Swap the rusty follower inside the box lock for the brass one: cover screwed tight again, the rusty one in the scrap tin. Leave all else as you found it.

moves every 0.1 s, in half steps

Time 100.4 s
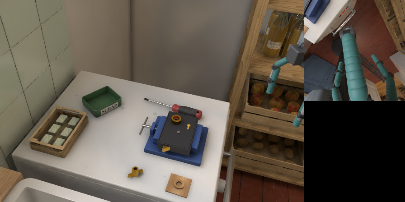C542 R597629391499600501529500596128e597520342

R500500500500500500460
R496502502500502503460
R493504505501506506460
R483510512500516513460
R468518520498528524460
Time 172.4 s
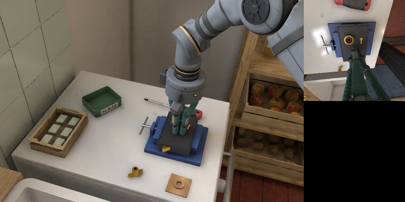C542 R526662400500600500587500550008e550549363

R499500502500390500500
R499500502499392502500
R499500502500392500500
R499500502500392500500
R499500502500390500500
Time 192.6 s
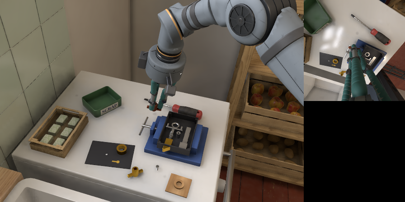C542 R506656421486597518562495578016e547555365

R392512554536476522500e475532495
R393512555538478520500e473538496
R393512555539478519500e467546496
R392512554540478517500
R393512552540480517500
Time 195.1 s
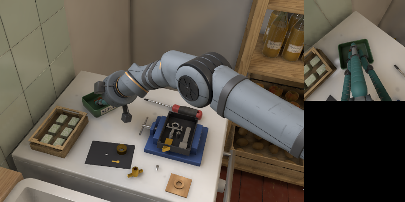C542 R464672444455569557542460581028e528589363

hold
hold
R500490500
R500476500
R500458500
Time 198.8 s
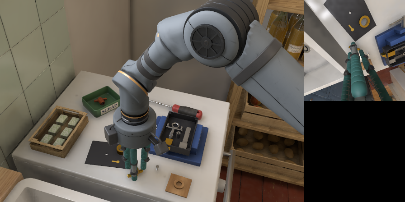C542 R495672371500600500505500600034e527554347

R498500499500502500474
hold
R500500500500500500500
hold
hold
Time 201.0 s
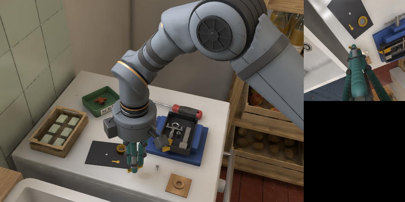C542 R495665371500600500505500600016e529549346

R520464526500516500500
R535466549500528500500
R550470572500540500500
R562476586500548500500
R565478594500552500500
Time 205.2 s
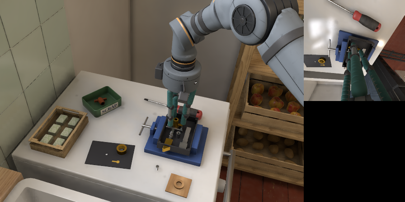C542 R525663411500600500575500566031e549557368

R500492500
R500480500
R497464497500502500500
R489456494500508500500
R470472483500526500500
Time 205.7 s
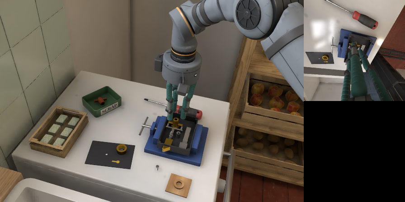C542 R523655411499600500578501562031e550553366

R447494473501542498513
R426512464500556497500
R416518458500564500500
R414520456500568500500
R414520456500570500500
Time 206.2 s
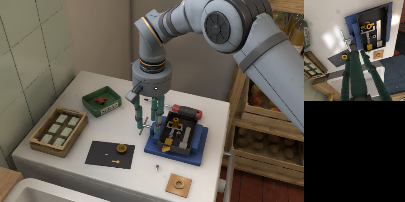C542 R503659400500600499599500511044e536556360

R413522458503570500500
R419524460503566500500
R434532467502552501500
R455540479502536501500
R478534490502520501500
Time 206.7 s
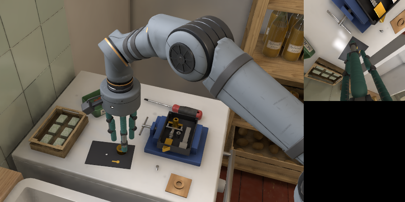C542 R485668392501600500593499464044e522566354

R490522497
hold
R500502500499500502500
hold
hold
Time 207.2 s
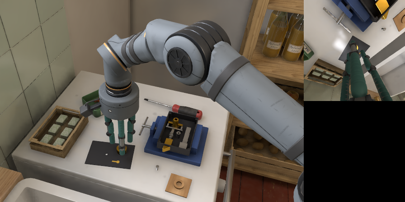C542 R485669392500600500593500462044e521568354

hold
R500504500
R500508500
R500516500
R499522502
R499524502
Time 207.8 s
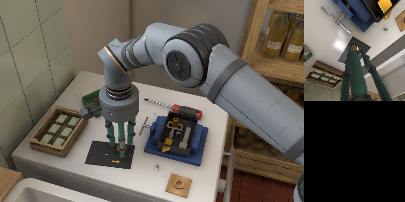C542 R485673392500600500593500462044e521570354

R497520500
R500512500
R500506500
R500502500
hold
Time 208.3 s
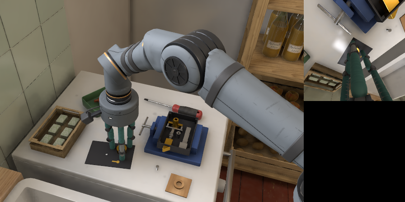C542 R484676392500600500593500462044e520573354

hold
R500500500500498500473
hold
hold
hold
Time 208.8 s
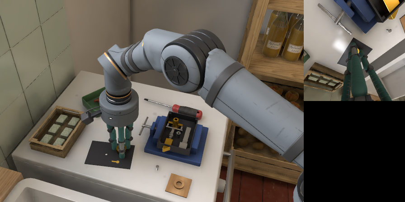C542 R484676392500600500593500463029e520573354

hold
hold
hold
hold
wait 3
R500496500
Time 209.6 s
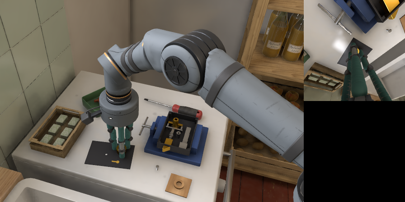C542 R484676392500600500593500463028e520573354

R500490500e507496503
R500480500
R502474501
R501476498
R498484499
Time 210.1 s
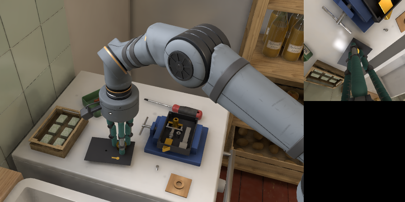C542 R485671392500600500593500463028e522570354

hold
R500498500
hold
hold
R500482500
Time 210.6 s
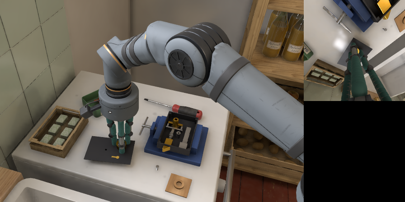C542 R485670392500600500593500463028e522569354

R502466501
R510452503500492500500
R521450509500480500500
R536464516500466500500
R550482525498454499500
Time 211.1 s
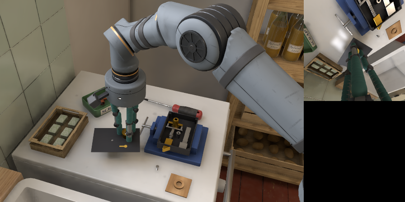C542 R490660394500600501598500482028e526561354

R556492530497446500500
R559494529499442502500
R560494528499442502500
R558494527498442499500
R559494529498444499500
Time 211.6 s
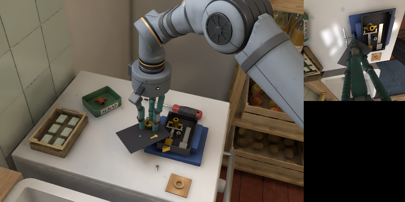C542 R506658402500600500594500535028e536556360

R559496529500444500500
R559494529499442502500
R557492528500442500500
R554494526498446499500
R548496523498452499500
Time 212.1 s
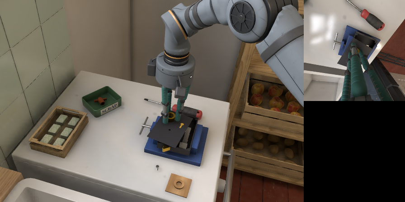C542 R521657409500600500564500577028e547554365

R535500518500466500500
R519506508500480500500
R506506502
R500506500
hold
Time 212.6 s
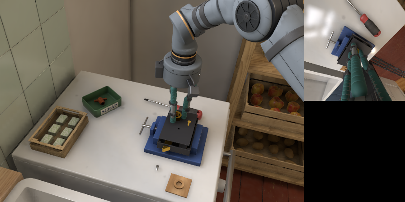C542 R525659411500600500553500585028e550555367

hold
hold
hold
hold
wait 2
R500500500497498497500
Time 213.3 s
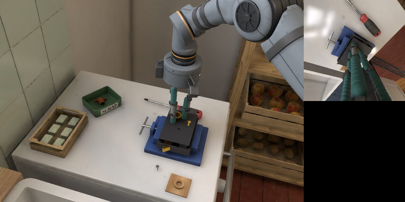C542 R525659411500600500553500585028e550555367

R500500500495498496500
R500504500495500496500
R500508500
R501510498
R501508498
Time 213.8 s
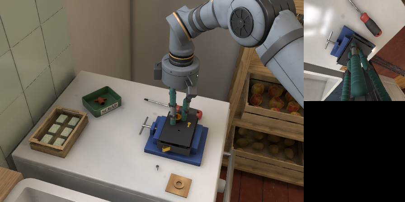C542 R525661411502600497553501585028e549558368

R503506497
R501504498
R500502500
R499500502
R496500505
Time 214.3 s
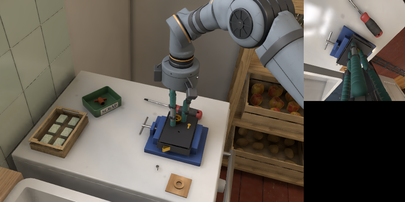C542 R525662411502600497553501585028e549559368

R496500505
R499500502502500501500
R499502502503500503500
R499502502505500504500
R500502500
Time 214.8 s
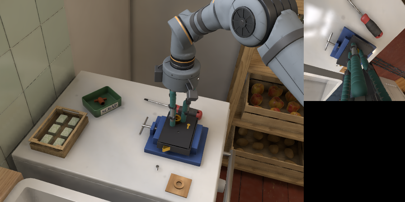C542 R525663412500600500553500585028e549558368

R501502498502500501500
R501502496
hold
hold
hold
R501498498
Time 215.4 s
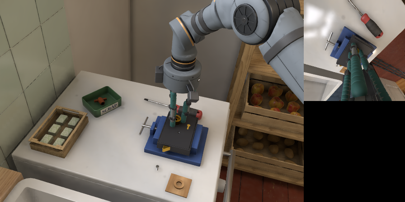C542 R525663411500600500553500585028e550556368

R501498498498500499512
hold
R500498500
hold
R500498500
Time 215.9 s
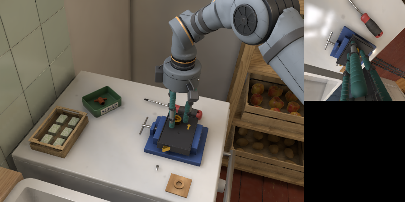C542 R525662411500600500553500585040e550557368

R500490500
R500480500500498500500
R498472496500494500500
R498470490500488500500
R492482475500472500500
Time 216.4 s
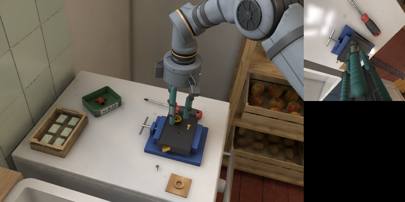C542 R525657410500600500549500587040e550553366

R486498463500452500480
R481506454499440502500
R479508450499434502500
R479508447500430500500e493488477
R478510444498430499500
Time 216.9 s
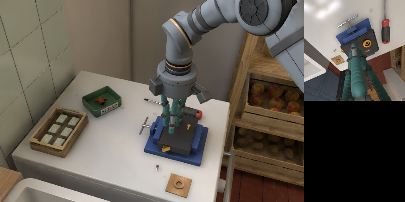C542 R520658398500600500495500600020e548548360

R480508445498430499500
R479508447499430502500
R479508447499430502500
R480510448498430499500
R479512450498434499500
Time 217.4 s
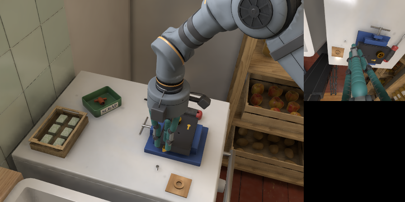C542 R514660383500600500435500576020e544545353

R481520454498442499500
R486532466499458502500
R492542481499476502500
R498534493500490500500
R498520499
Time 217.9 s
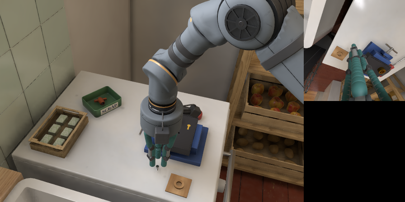C542 R511668376500600500413500550020e539549351

R500508500
R500502500
hold
hold
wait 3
R500504500
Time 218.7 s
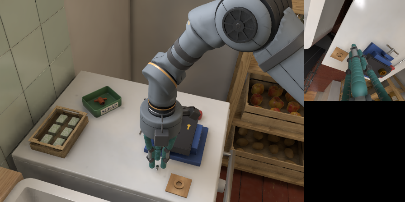C542 R511669376500600500413500550020e539549351

R500510500
R499514502
R499516502
R500514500
R500508500
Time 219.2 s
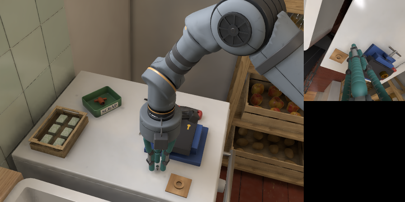C542 R511673376500600500413500550020e538552352

R500504500
hold
hold
R500500500500500500486
hold
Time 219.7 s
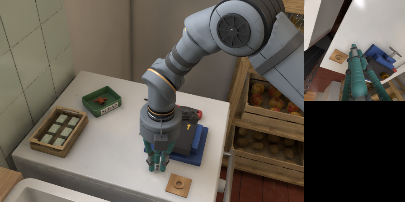C542 R511673376500600500413500550018e538552352

hold
hold
hold
hold
R500500500500500500497
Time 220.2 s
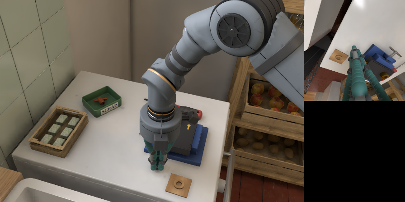C542 R511673376500600500413500550008e538552352

hold
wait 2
R500498500
R500492500
R501486498
R500484500
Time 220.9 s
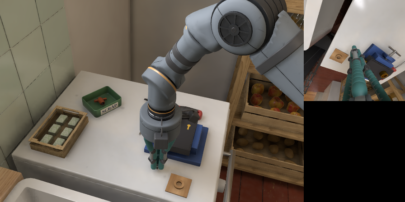C542 R511672376500600500413500550008e538551352

R500486500
R500492500
hold
hold
R500484500
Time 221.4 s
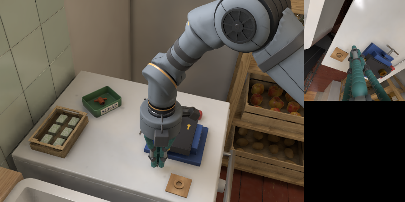C542 R511670376500600500413500550008e539550351

R502466504500498500500
R512450517500492500500
R525446536498484499500
R541456564497470500500
R553470584499460502500
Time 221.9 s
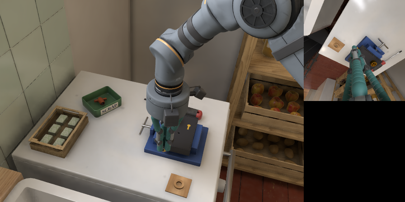C542 R515658383500600500407500538008e546544353

R556482589500460500500
R548490575500464500500
R531506548500476500500
R514518524501488498500
R504518508
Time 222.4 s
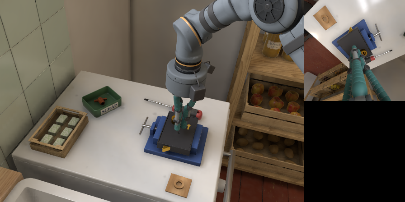C542 R526657400500600499401500512008e554548362

R499510502
hold
hold
hold
hold
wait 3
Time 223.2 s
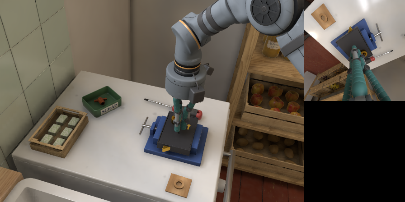C542 R526659400500600500401500512008e553548362

R500502500500484500500
R500502500500468500500
R500504500499458502500
R500504500499454502500
R498504499500468500500
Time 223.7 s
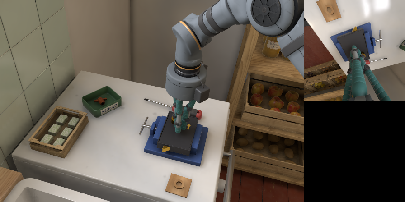C542 R526659400500600500401500483008e554549362

R498506499
R498506499
R500504500500500500500
R500502500
hold
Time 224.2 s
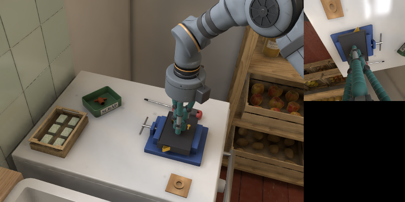C542 R526661400500600500403500478008e553550362

hold
R500502500
R500506500
R500508500
R500508500
R500506500
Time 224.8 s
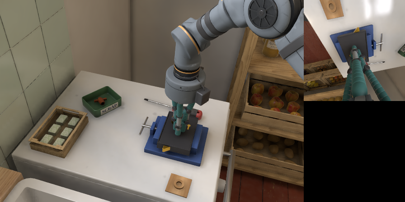C542 R526662400500600500403500478008e553550363

R501506498
hold
hold
R500500497
R498500499500504500500
